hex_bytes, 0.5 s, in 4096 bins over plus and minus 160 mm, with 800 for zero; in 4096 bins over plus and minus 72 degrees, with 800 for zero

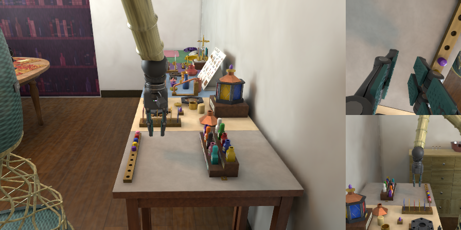R -57 401 816, 0 100 0, -100 0 -2, 28. Camera 494, 0 39 92, 100 0 0

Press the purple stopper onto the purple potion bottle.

89EBC4947800800800BF9
